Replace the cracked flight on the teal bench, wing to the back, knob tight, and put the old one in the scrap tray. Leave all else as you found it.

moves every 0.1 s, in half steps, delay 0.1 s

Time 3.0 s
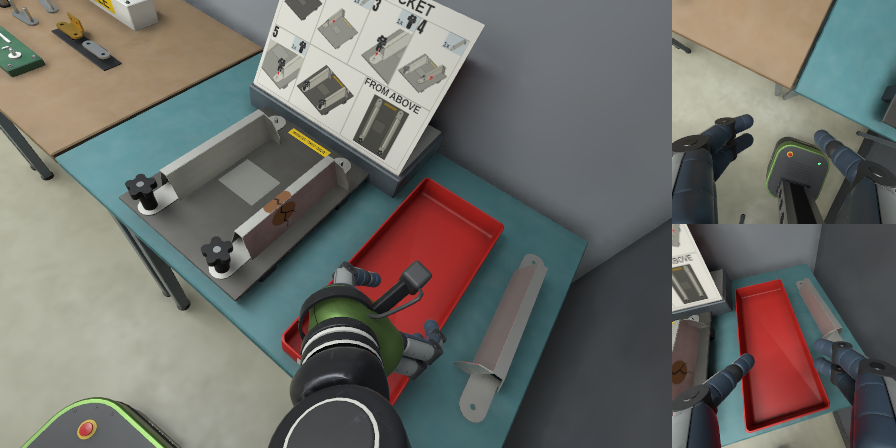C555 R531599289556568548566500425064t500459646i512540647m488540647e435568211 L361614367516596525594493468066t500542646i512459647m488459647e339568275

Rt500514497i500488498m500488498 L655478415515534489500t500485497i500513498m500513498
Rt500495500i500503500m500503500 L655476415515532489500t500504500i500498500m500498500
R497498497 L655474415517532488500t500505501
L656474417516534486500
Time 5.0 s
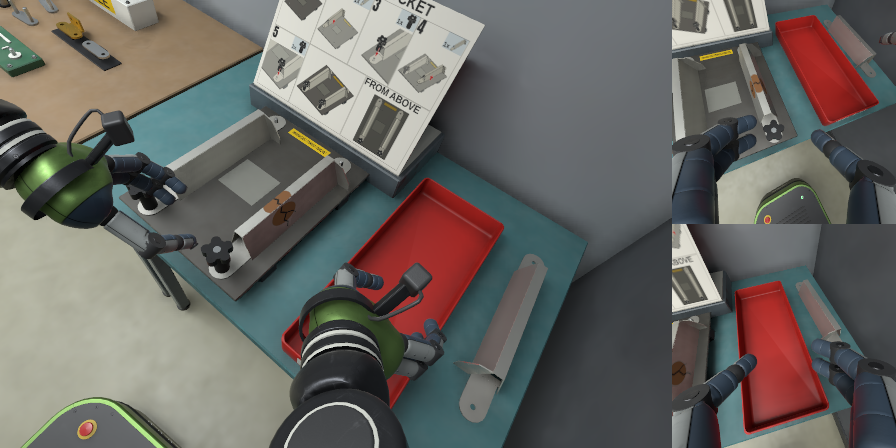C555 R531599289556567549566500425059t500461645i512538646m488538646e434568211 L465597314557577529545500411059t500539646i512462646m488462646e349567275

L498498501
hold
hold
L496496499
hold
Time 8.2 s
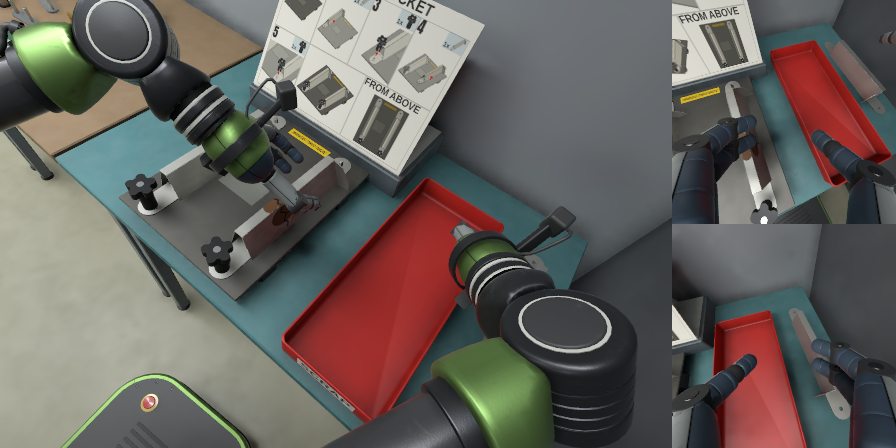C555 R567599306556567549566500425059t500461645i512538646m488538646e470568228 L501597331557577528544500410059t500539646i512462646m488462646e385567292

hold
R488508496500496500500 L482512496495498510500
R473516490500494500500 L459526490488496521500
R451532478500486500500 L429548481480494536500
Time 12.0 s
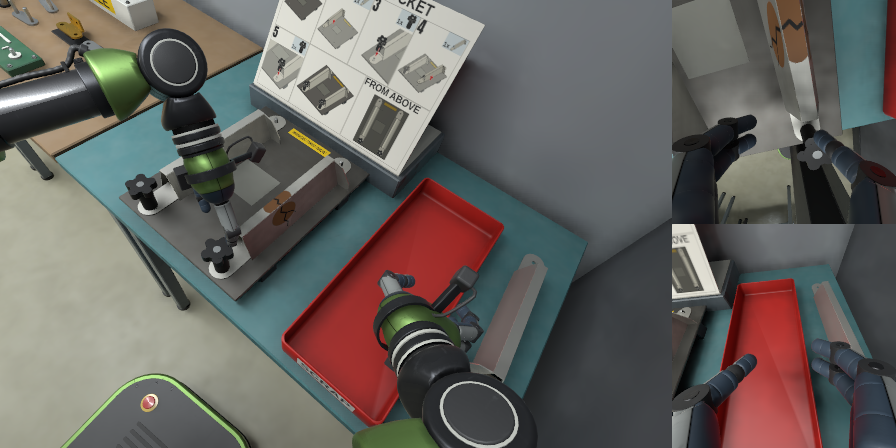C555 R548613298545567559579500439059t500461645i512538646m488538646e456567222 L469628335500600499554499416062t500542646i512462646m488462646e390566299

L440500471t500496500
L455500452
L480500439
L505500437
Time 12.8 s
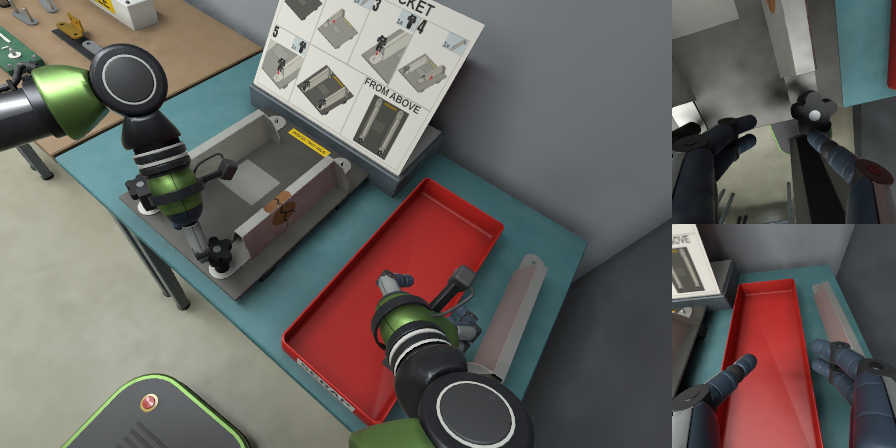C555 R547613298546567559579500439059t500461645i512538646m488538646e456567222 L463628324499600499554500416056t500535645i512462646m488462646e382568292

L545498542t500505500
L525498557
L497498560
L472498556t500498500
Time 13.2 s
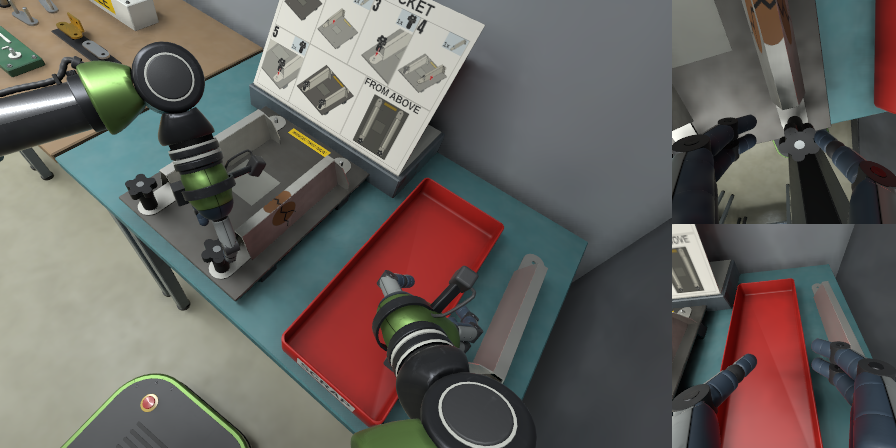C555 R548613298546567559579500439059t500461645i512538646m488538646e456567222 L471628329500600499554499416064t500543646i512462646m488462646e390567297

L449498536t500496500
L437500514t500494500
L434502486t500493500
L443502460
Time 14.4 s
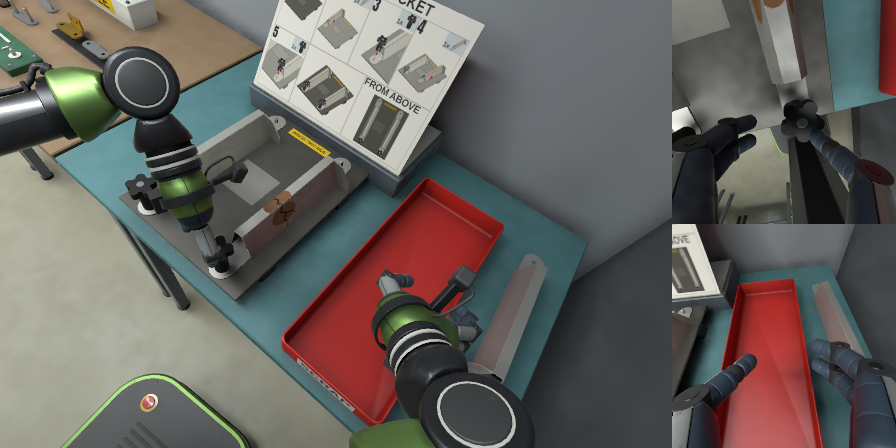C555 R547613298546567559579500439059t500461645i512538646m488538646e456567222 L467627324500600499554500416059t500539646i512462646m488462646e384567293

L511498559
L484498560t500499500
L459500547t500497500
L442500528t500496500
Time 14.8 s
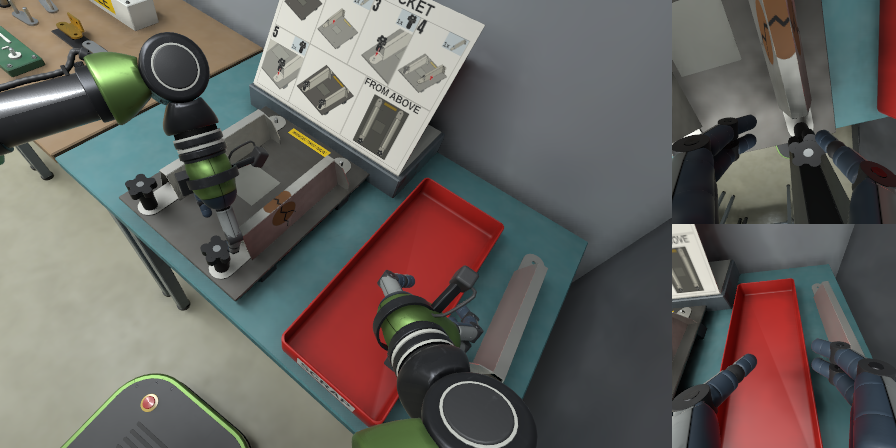C555 R548613298546567559579500439059t500461645i512538646m488538646e456567222 L471627332500600499554499416064t500544646i512462646m488462646e391566298

L434500498t500494500
L436502473
L454500450t500497499
L476500439
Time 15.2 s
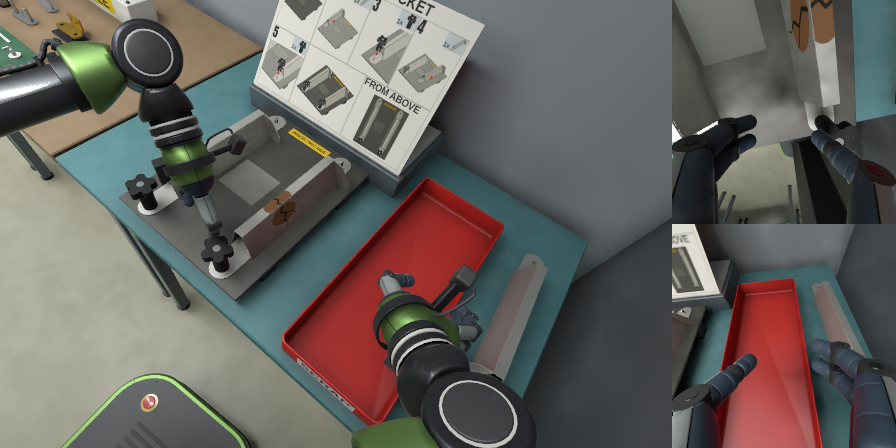C555 R547613298546567559579500439059t500461645i512538646m488538646e456567222 L462627335500600499555499416058t500538646i512462646m488462646e385567295

L507500437t500501500
L531500446t500504501
L550500467500500500500t500505501
L560500491t500506501
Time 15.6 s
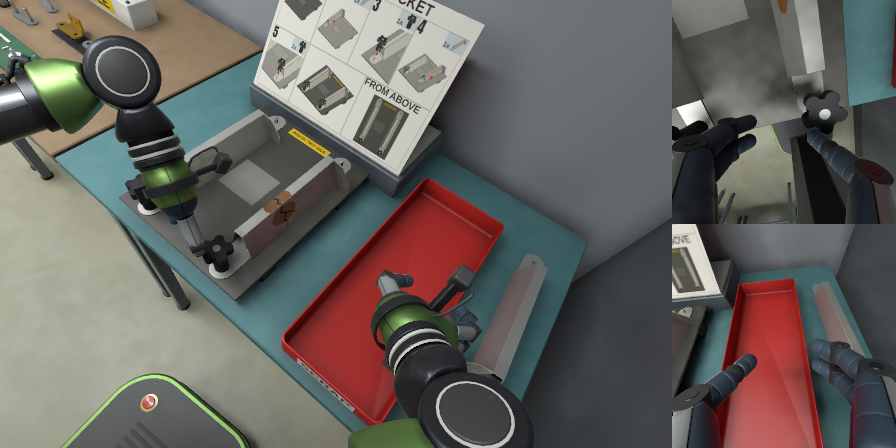C555 R547613298546567559579500439059t500461645i512538646m488538646e456567222 L461627325500600500554500416055t500534645i512462646m488462646e381568291

L559500519t500505501
L549500539t500504500
L524498555t500502500
L499498561
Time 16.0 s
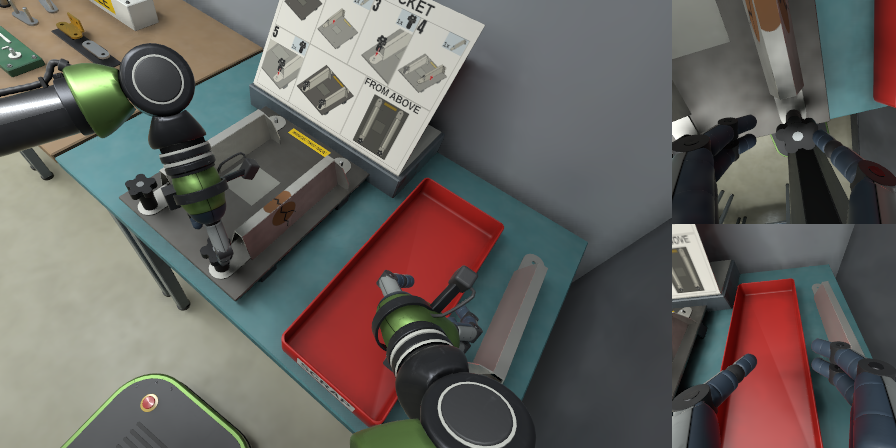C555 R547613298546567559579500439059t500461645i512538646m488538646e456567222 L470627326500600499554500416062t500541646i512462646m488462646e388567295

L474498555502508499500t500498500
L457500542502518499500t500496500
L447498518500530500500t500495500
L443502493501536502500t500494500
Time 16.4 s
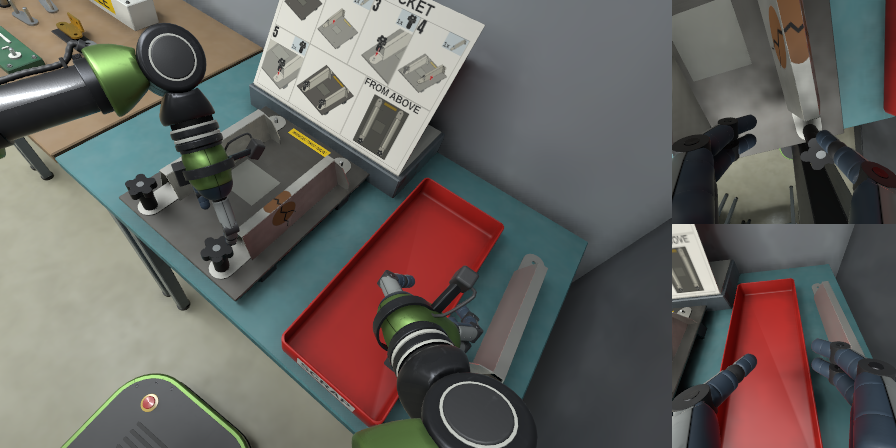C555 R548613298546567559579500439059t500461645i512538646m488538646e456567222 L469626336501600500551499414065t500544646i512462646m488462646e390566299

L455502466501540502500t500496500
L475502449501542502500
L506498441500542500500
L530500444500540500500t500503500
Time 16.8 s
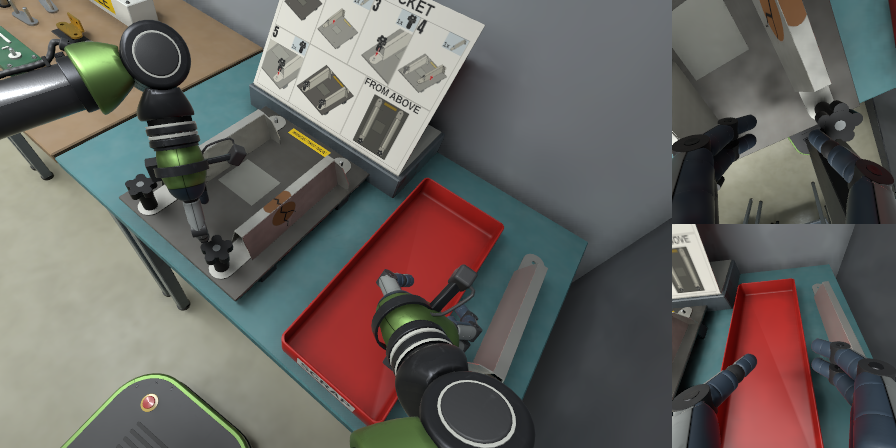C555 R547613298546567559579500439059t500461645i512538646m488538646e456567222 L462627333500600500532500405056t500535645i512462646m488462646e387567297

L548500459500536500500
L553500476500530500500t500501500i500504500m500504500
L541508478500520500500t500496500i500502500m500502500
L525514473t500492500i500504500m500504500
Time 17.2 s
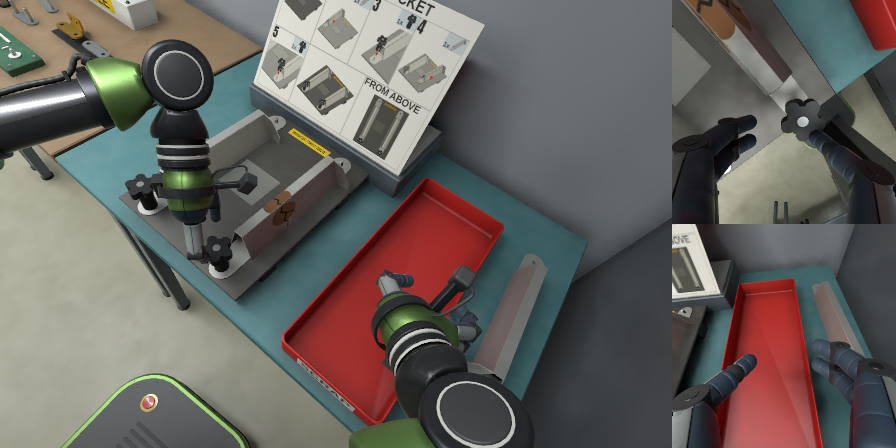C555 R547613298546567559579500439059t500461645i512538646m488538646e456567222 L467627325500600500510500401057t500537645i512463646m488463646e392566298

L508516474
L501508485t500501500i500501500m500501500
Lt500505500
Lt500496500i500504500m500504500
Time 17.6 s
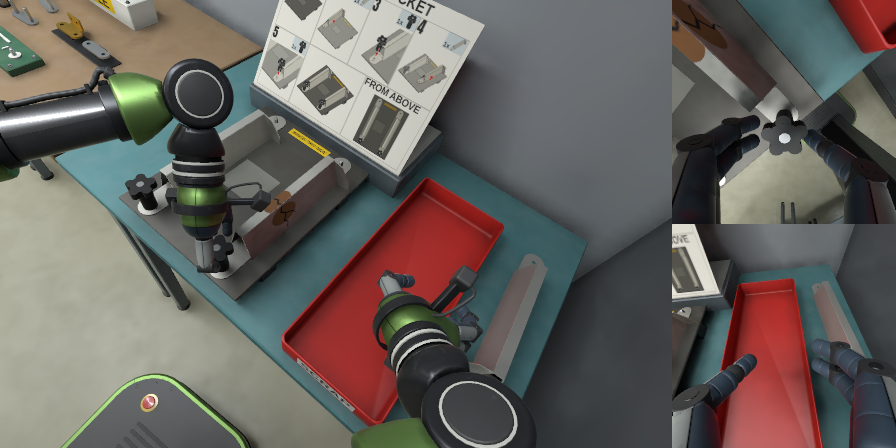C555 R548613298546567559579500439059t500461645i512538646m488538646e456567222 L471629322500600500506500400048t500531645i512466646m488466646e394566298

Lt500490500i500512500m500512500
hold
Lt500498500i500502500m500502500
Lt500496498i500503499m500500499
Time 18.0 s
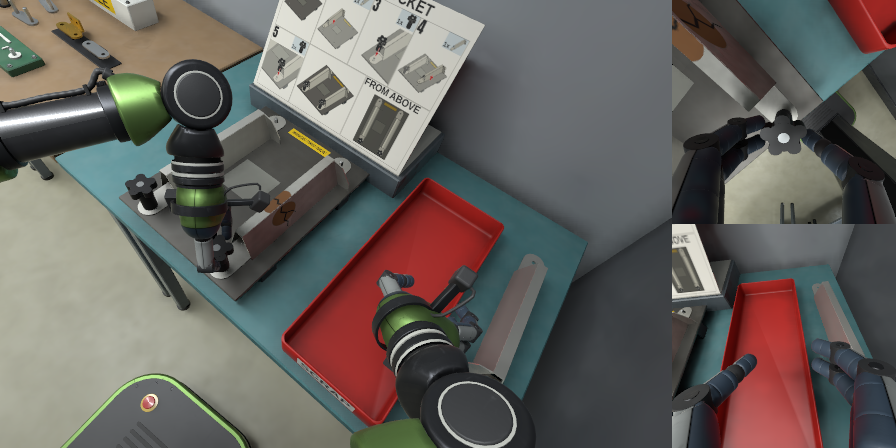C555 R547613298546567559579500439059t500461645i512538646m488538646e456567222 L471629321500600500506500400037t500527646i512472647m488475646e394566298

Lt500491497i500506498m500502499
Li500507498m500504499
Lt500489498i500510498m500506499
hold
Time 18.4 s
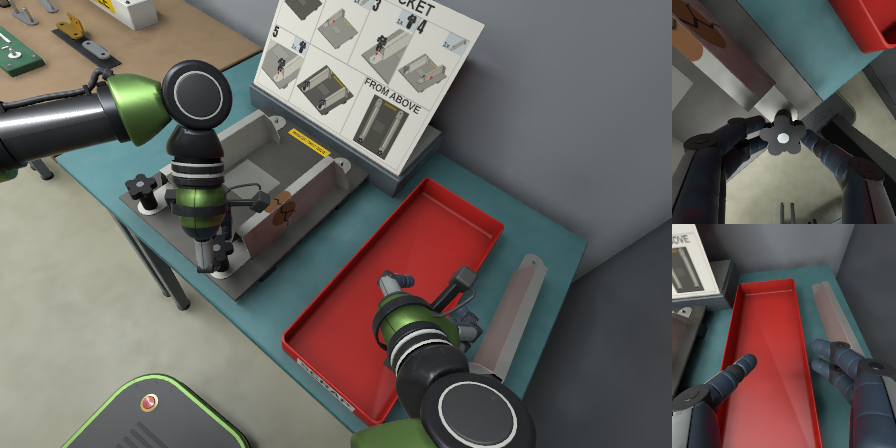C555 R547613298546567559579500439059t500461645i512538646m488538646e456567222 L471629321500600500506500400035t500526645i512472646m488476646e394566298

Li500511498m500504499
Lt500492498i500510498
Lt500491497m500504499
hold
L498498501500480500500
L498498501500446500500
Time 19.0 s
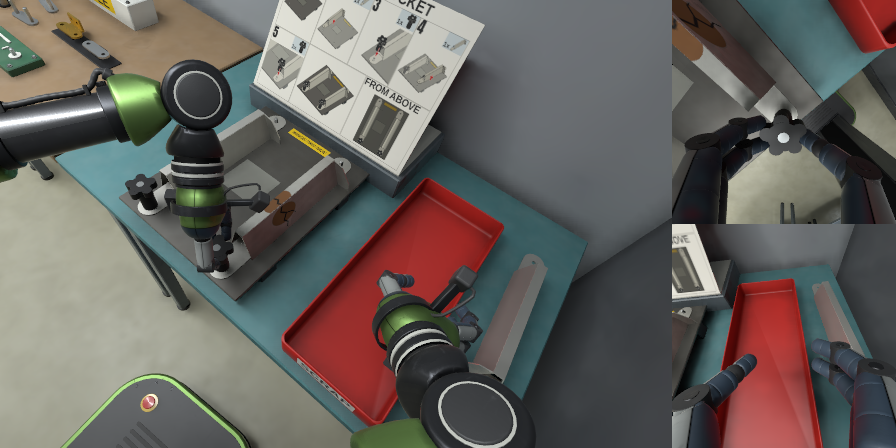C555 R547613298546567559579500439059t500461645i512538646m488538646e456567222 L471629321500600500506500400032t500525645i512472647m488478645e394566298

L498498501500412500500
L498498501500394500500
L497498499499388498500t500491498m500502500
L497498499501386497500t500490498i500510498
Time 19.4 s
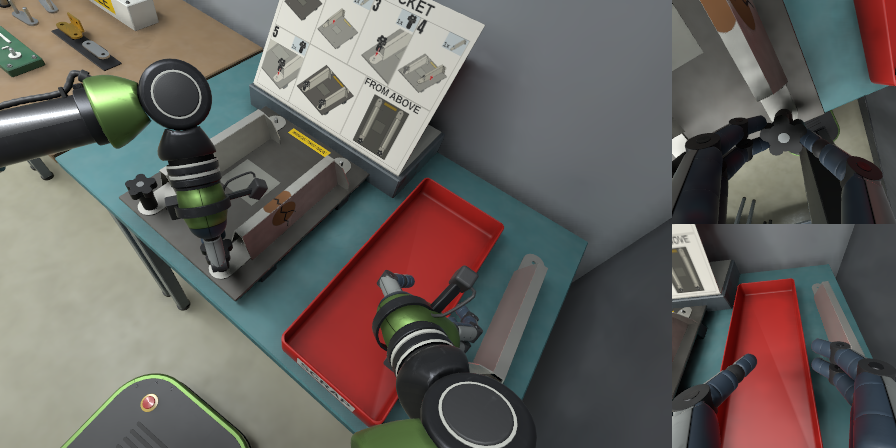C555 R547613298546567559579500439059t500461645i512538646m488538646e456567222 L471629321499600500545500410032t500525645i512473647m488479645e388567295

L497500499501386497500t500491498m500503500
L497500499502388499500m500504499
L497500499502388499500i500511497
L497500499502388499500
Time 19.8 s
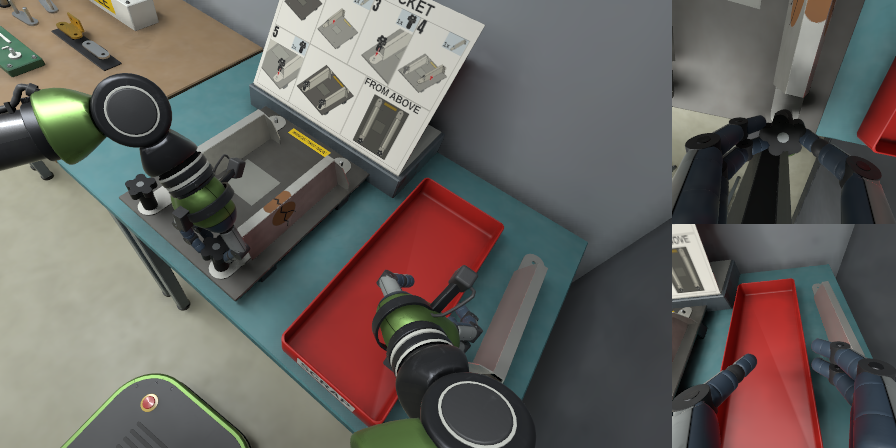C555 R547613298546567559579500439059t500461645i512538646m488538646e456567222 L471629322499600499590500457031t500524645i512472647m488478646e379568289

L497498499501408497500
L497496499501442497500
L497494499
hold
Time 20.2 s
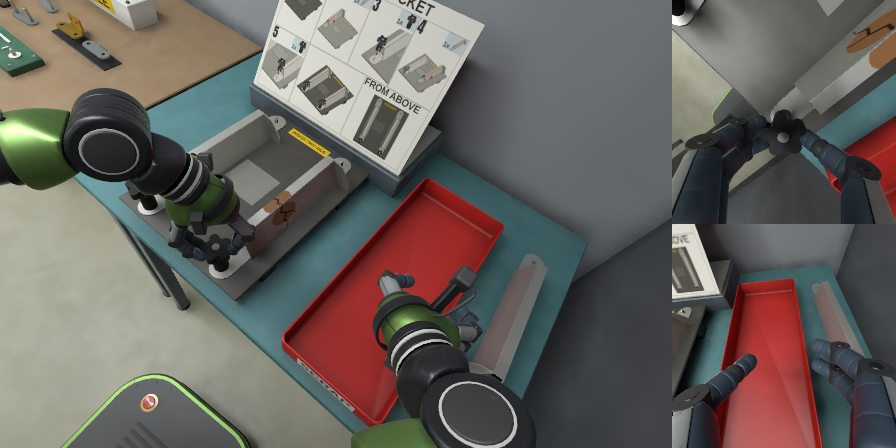C555 R547613298546567559579500439059t500461645i512538646m488538646e456567222 L471629322500600499599500511031t500524645i512473647m488478646e373568287

hold
hold
hold
hold
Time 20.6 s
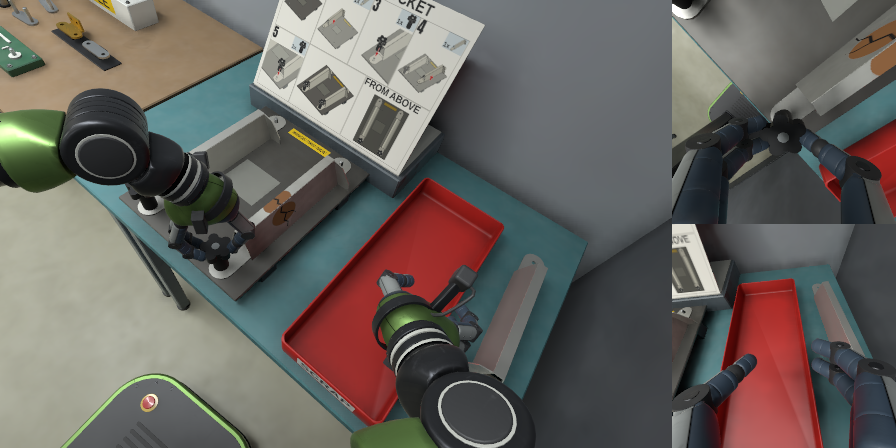C555 R547613298546567559579500439059t500461645i512538646m488538646e456567222 L471628322500600500599500514031t500524645i512473647m488478646e373568286

hold
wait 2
L497494499
L497490499
L497484499
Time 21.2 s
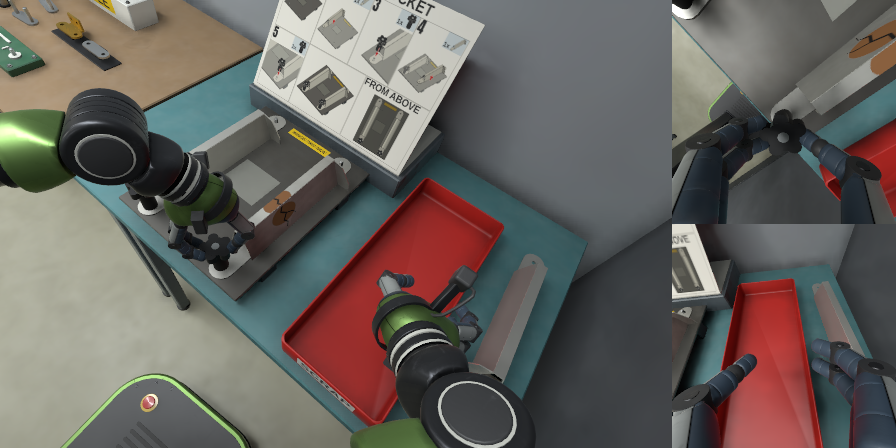C555 R547613298546567559579500439059t500461645i512538646m488538646e456567222 L471628321500600500599500514031t500524645i512473647m488478646e373568286

L496482499
L494480502500506500500
L488482508500514500500
L475488521500534500500
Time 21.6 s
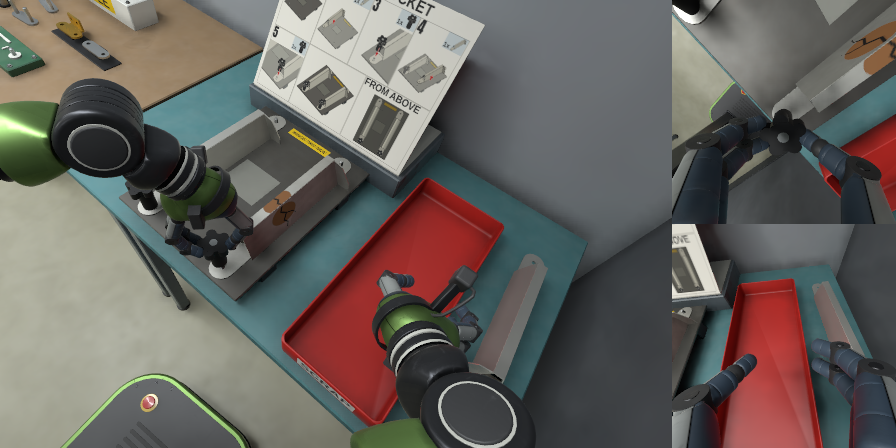C555 R547613298546567559579500439059t500461645i512538646m488538646e456567222 L470625322500600500599500513031t500524645i512473647m488478646e373568286

L459496537500556500500
L447506549500574500500
L442510555500584500500
L442514555499584498500
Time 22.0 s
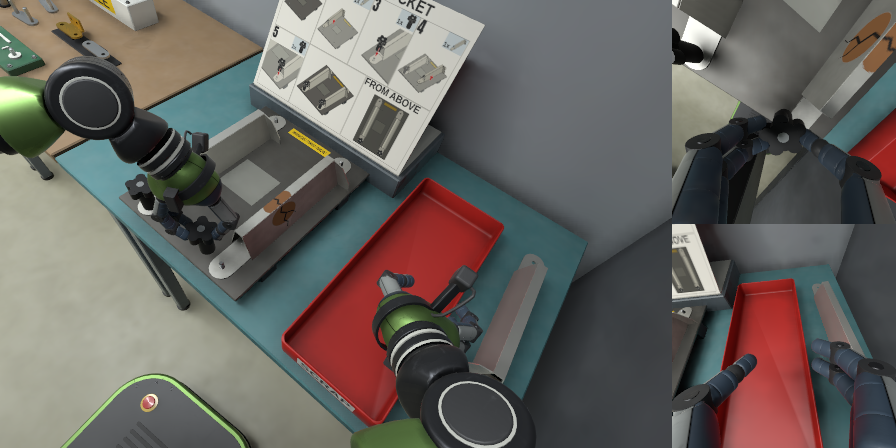C555 R547613298546567559579500439059t500461645i512538646m488538646e456567222 L463625328500600500598500480031t500524645i512473647m488478646e373568286

L447516551499578498500
L459524537500558500500
L476528523500536500500
L488526508
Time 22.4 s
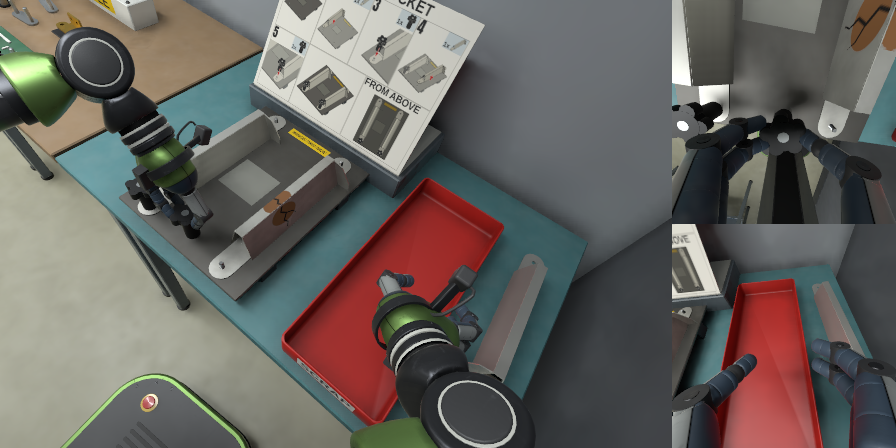C555 R547613298546567559579500439059t500461645i512538646m488538646e456567222 L455628336500600500582499442031t500524645i512473647m488478646e376568288

L495516504
hold
hold
hold
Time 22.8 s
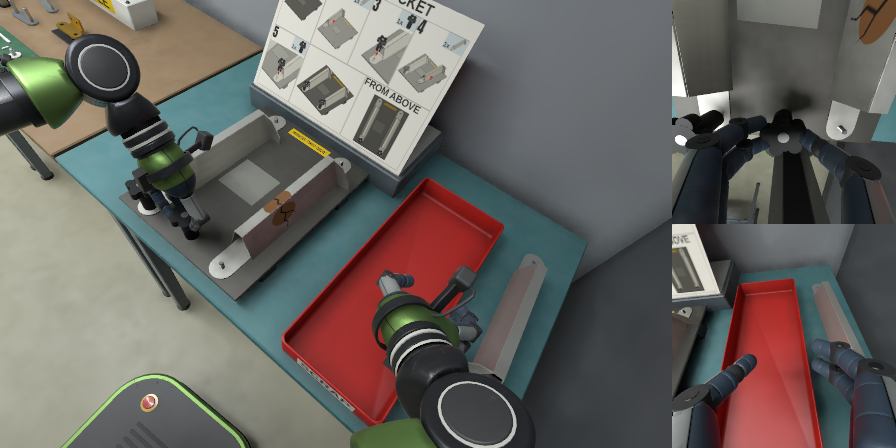C555 R547613298546567559579500439059t500461645i512538646m488538646e456567222 L455631337500600499579499439031t500524645i512473647m488479646e377568289

hold
Lt500496499i500505499m500502499
Lt500500501i500500501m500500501
Lt500501500i500499500m500498500
Lt500502500i500497500m500497500
Lt500504500i500496500m500496500
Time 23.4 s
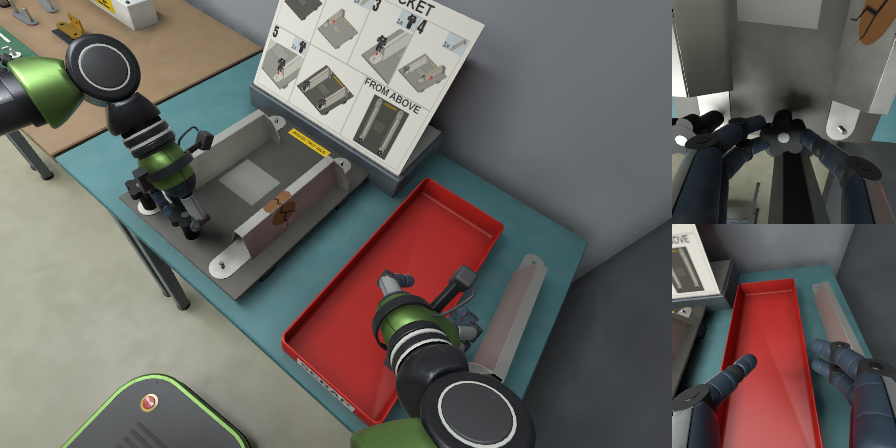C555 R547613298546567559579500439059t500461645i512538646m488538646e456567222 L455631337500600499579499439033t500526645i512472647m488478646e377568289

Lt500507500i500495500m500491501
Lm500491501
Li500500499m500494500
Li500501500
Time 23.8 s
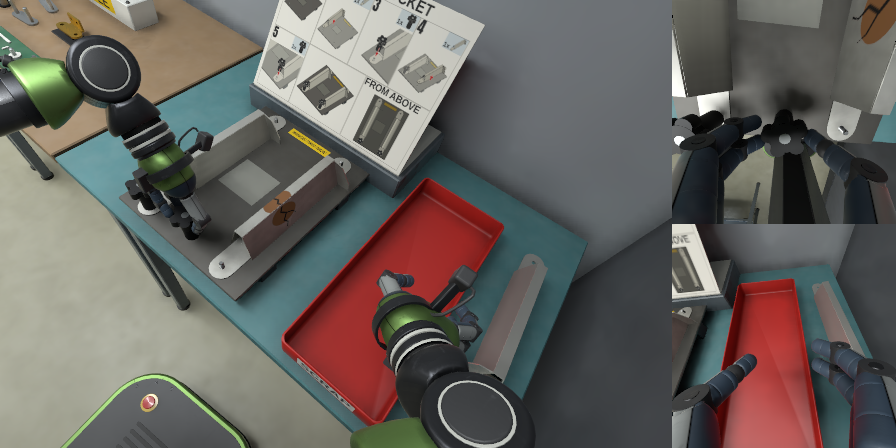C555 R547613298546567559579500439059t500461645i512538646m488538646e456567222 L454631337500600499579500439045t500531645i512467647m488471646e377568289

Li500501500m500499500
R484498503496494495500t500508500i500492500m500492500 L499494498
R460500513491486486500t500512500i500488500m500488500 L499482498
R424502525480472473500t500512500i500488500m500488500 L495466504504500499500t500506500i500494500m500494500
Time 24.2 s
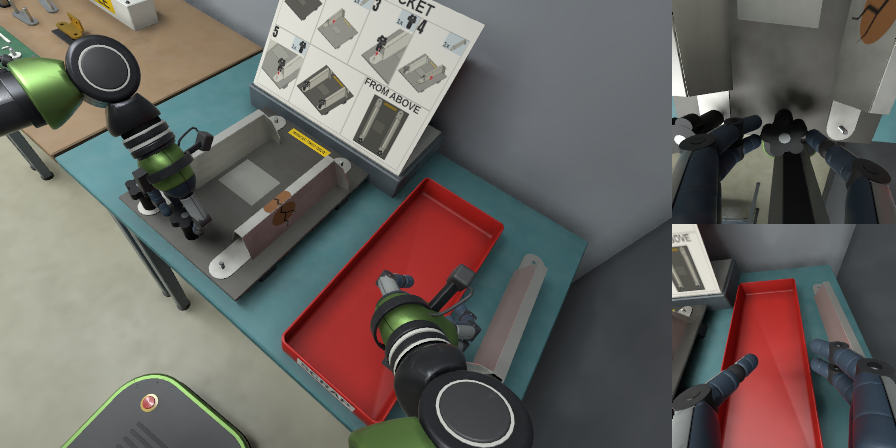C555 R546613299546567559580498440052t500465645i512535647m488535647e456567222 L455631337500600499579500439048t500533645i512468647m488468646e377568289

R388504537472458459500t500510500i500489500m500489500 L490448514507500496500
R361504546467448450500t500507499i500494499m500494499 L475442540515500489500
R348502550464444447500t500502500i500498500m500498500 L460446570525500479500
R346502551463442445500t500506499i500495499m500495499 L442458599537500471500
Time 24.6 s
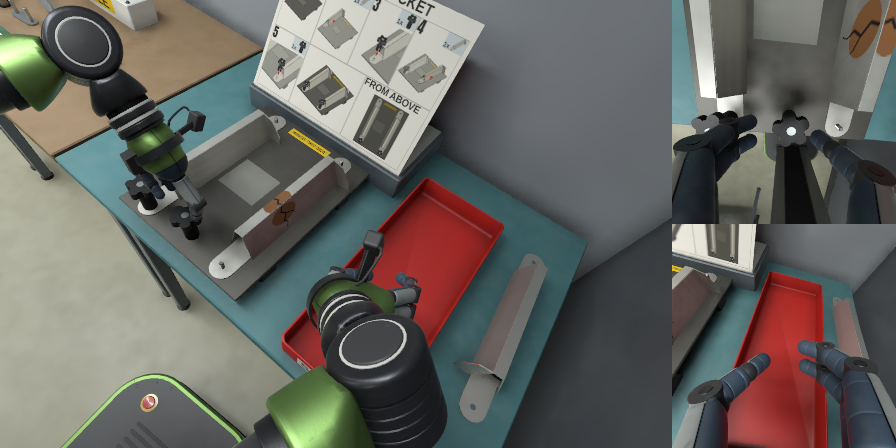C555 R528614305547566559588470463029t500477645i512523646m488523646e450566214 L453623341504600505579500439058t500538645i512462647m488463646e376568288

R346504551463442445500t500515495i500488497m500488497 L432468621546500466500
R350506549465442446500t500502500i500498500m500498500 L428474633551500462500
R354504550466444448500t500495502i500502501m500502501 L427476638553500462500
R367508544470452455500 L427480636553500462500
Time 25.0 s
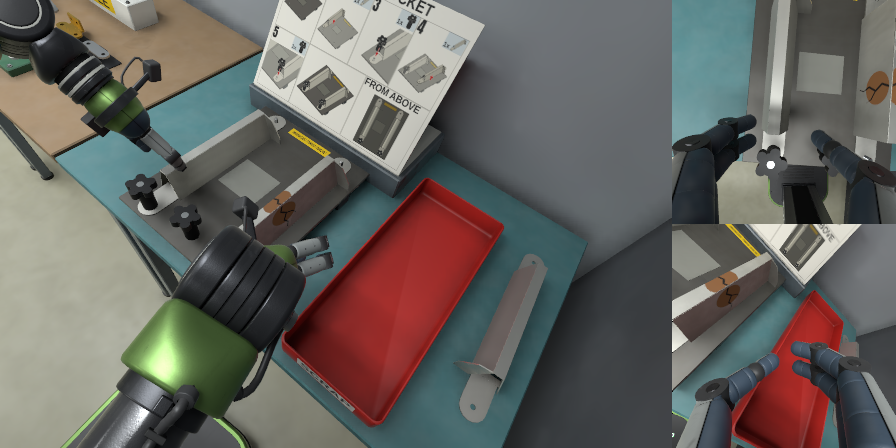C555 R502615314548563561579438501015t500484643i512517645m488517645e455564201 L442617362524593529579499438059t500539645i512462647m488462646e372568282

R387512539476464466500i500503501m500503501 L428480633553500462500
R407518531484474478500 L436484618546498468500
R422522526489482485500 L450486592536498475500
R436528523492486490500 L467490559524498484500
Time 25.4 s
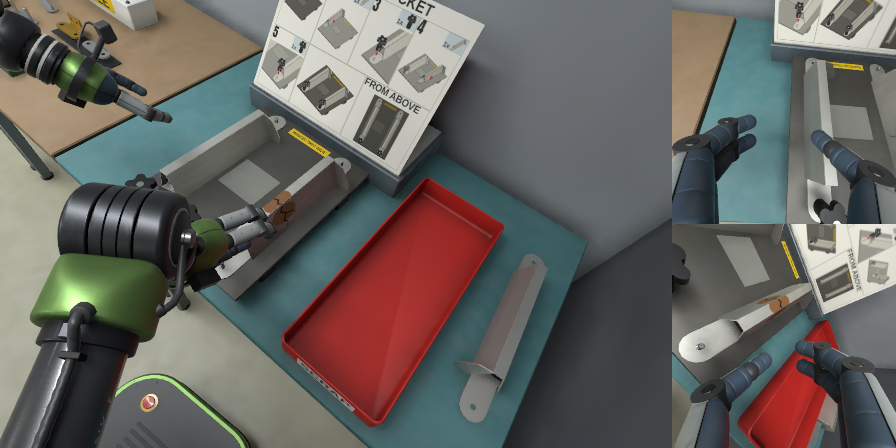C555 R484617321548562562562426525026t500478645i512521646m488521646e467565204 L431614384542574553579499438059t500539645i512462647m488462646e373568281

R451536523497490491500
R470548525501494491500
R492560526504496492500 L498498501
R513558534506498494500 L499498498
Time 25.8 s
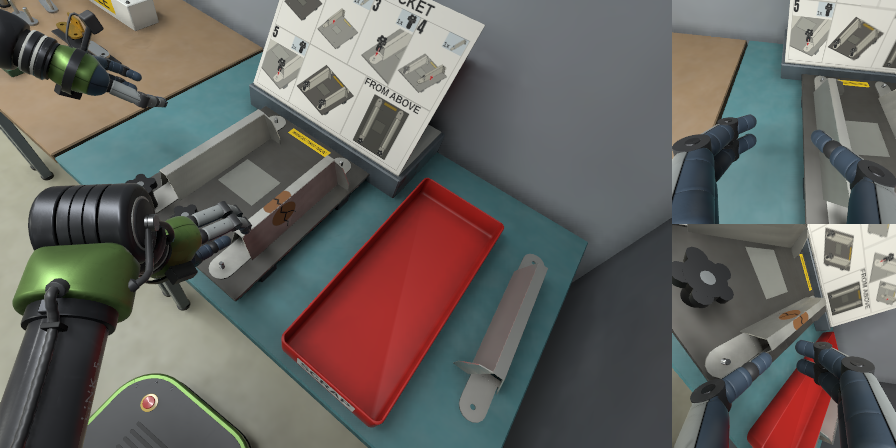C555 R476624325549560564556422530026t500478645i512521646m488521646e470566209 L428613390546567558579500438059t500539645i512462647m488462646e374568283

R528544541509498495500
R537524549510500492500
R541512554513500489500
R541504554522500484500t500505500i500495500m500495500
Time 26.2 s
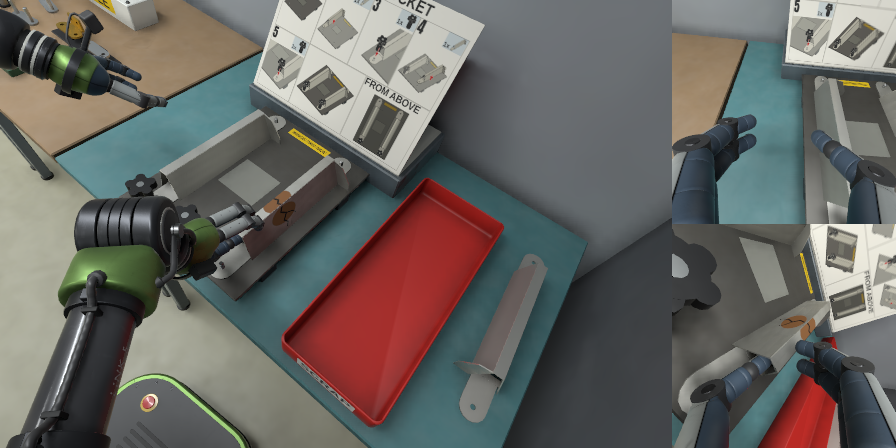C555 R481631333551554567552419526026t500478645i512521646m488521646e469567215 L428613390546567558579500439059t500539645i512462647m488462646e374568283

R540502550532500477500
R530500541536500474500t500505500i500495500m500495500
R520500529534500476500t500503499i500498499m500498499
R508500518524500484500t500511496i500492497m500492497
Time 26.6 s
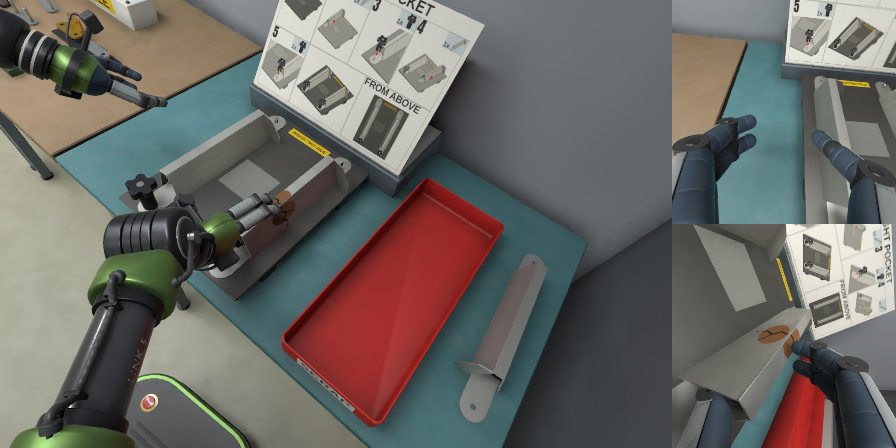C555 R487632341557536574541410512017t500482646i512516646m488516646e468568220 L428613390546567558579500439059t500539645i512462647m488462646e374568283

R503500508514500491500t500520491i500485494m500485494
R499498503t500527485i500478491m500478491
Ri500483492m500483492
Rt500520489i500484493m500489496
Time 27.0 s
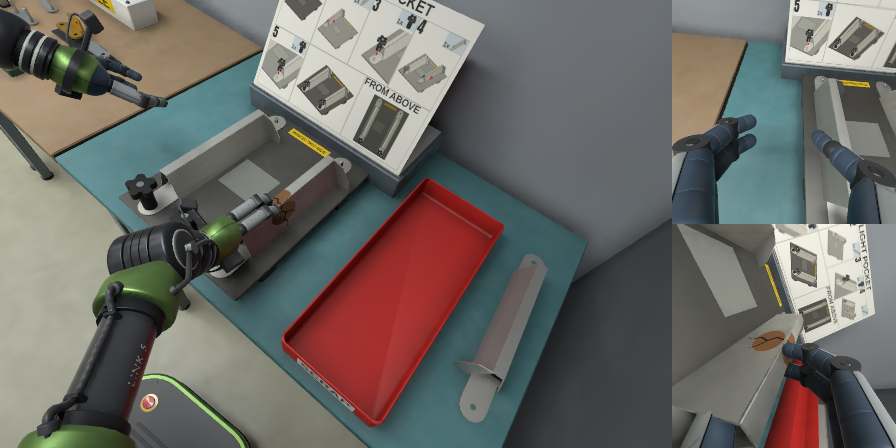C555 R488632343558526577536407505000t500494641i512506643m488503642e468568221 L428613390546567558579500439059t500539645i512462647m488462646e374568283

Rt500520488m500489495
hold
Ri500484492
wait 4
L501498497
hold
hold
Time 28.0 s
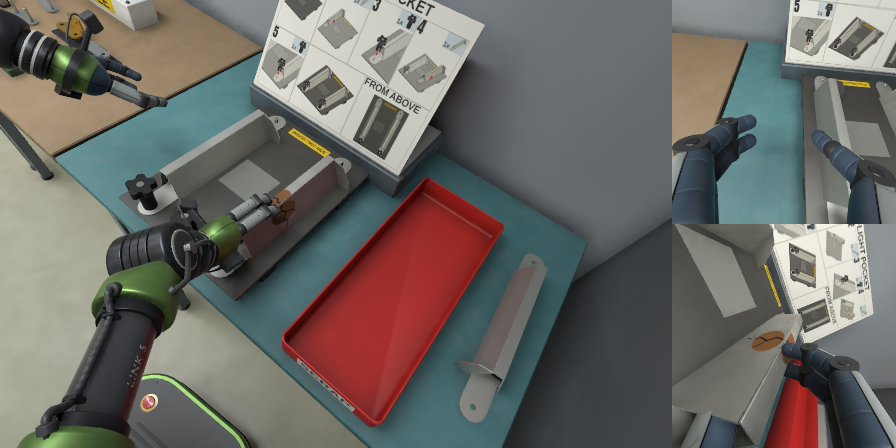C555 R488631343558526577535407505000t500494641i512506643m488503642e468568221 L428613390546567558579500439059t500539645i512462647m488462646e374568283

hold
R499494498502502499500
R499490498503502497500
R500486500508500493500
R502482499514500491500
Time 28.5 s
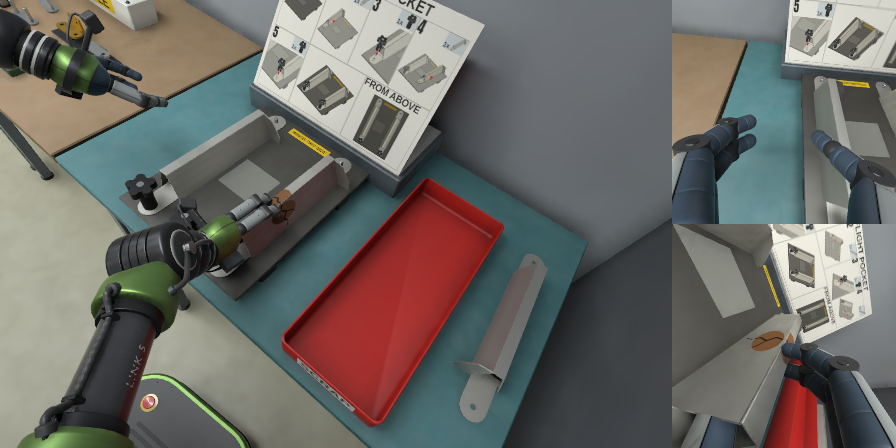C555 R488631343558525577535406504000t500494641i512506643m488503642e468568221 L429613390546567558579500439059t500539645i512462647m488462646e374568283

R502484499522502491500
R501484497527502493500
R501486497530502496500
R501486496530502501500
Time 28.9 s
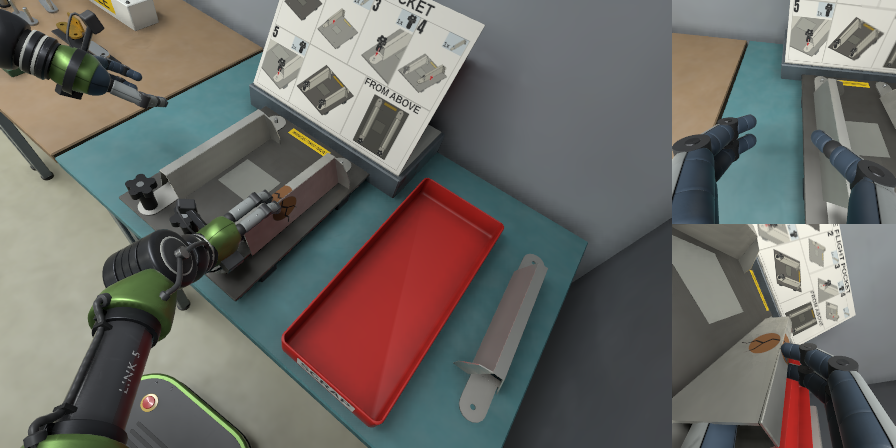C555 R489629343560515579531405495000t500494641i512505643m488502642e468568220 L429613390546567558579500439059t500539645i512462647m488462646e374568283

R499480496524500503500
R497474497
R496466495
R496462495504500499500
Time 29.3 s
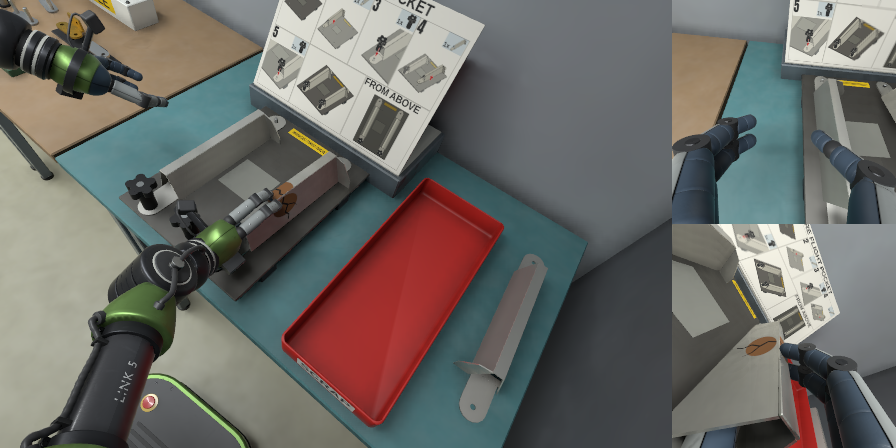C555 R489626343561503579531407480000t500494641i512504643m488502642e468568219 L429613390546567558579500439059t500539645i512462647m488462646e374568283

R498466494
R499472498
R500480500
hold
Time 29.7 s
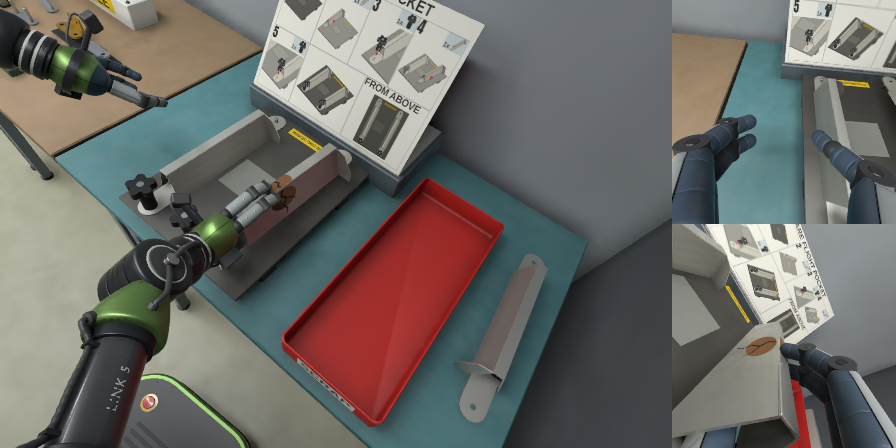C555 R489620343560502580531407479000t500494641i512504643m488502642e469568216 L428613390546567558579500439059t500539645i512462647m488462646e374568283

hold
hold
hold
R501490497
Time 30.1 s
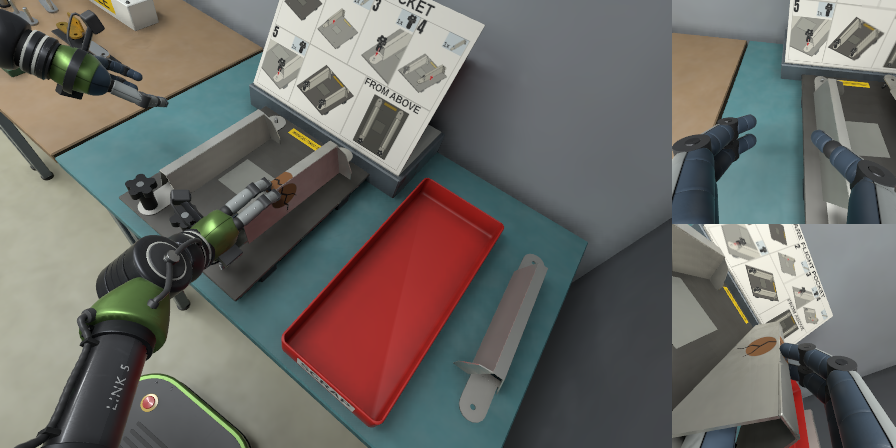C555 R489619343560502580531407479000t500494641i512504643m488502642e469568216 L429613390546567558579500439059t500539645i512462647m488462646e374568283

R503484497
R516476491
R530472477
R557474456t500519489i500485492m500491496
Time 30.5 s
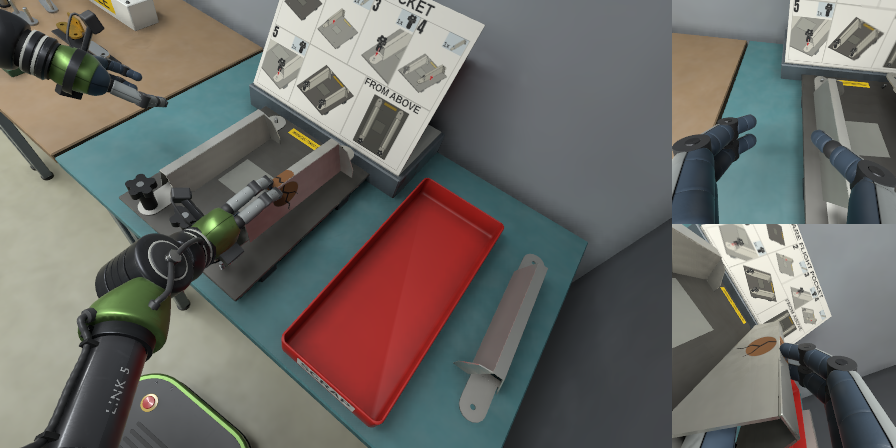C555 R490617343560502580531407479000t500494641i512504643m488502642e469567215 L429613390546567558579500439059t500539645i512462647m488462646e374568283

R580480436
R600490419501502497500
R610494411
R610496411
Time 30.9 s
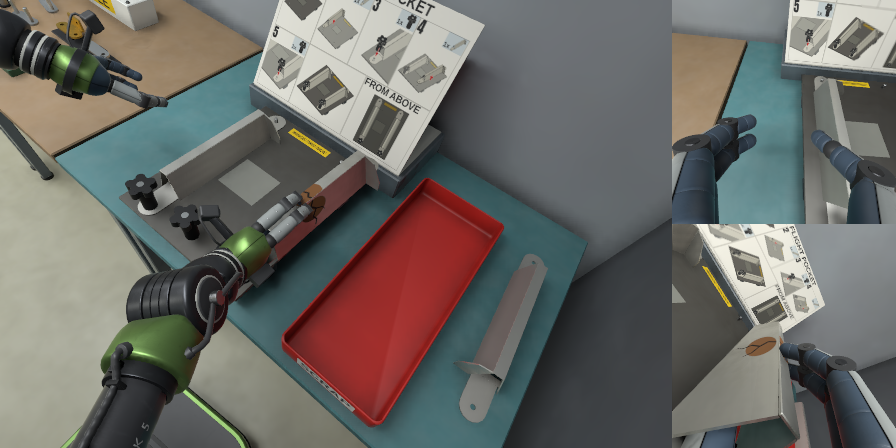C555 R504615332560503580531407480000t500494641i512504643m488502642e465566206 L429613390546567558579500439059t500539645i512462647m488462646e374568283

R605496415
R605496428
R612498442
R615506466
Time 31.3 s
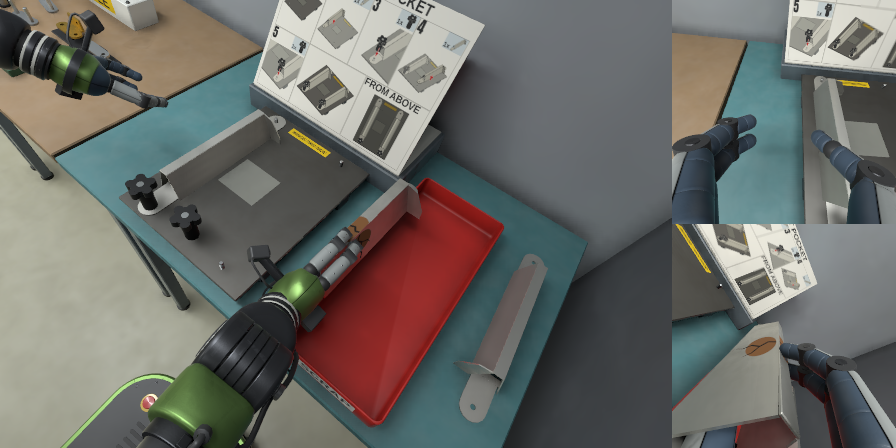C555 R522615319561503579531407480000t500494641i512504643m488502642e454564202 L429613390546567558579500439059t500539645i512462647m488462646e374568283

R611516491
R589532507
R560550510
R532564506
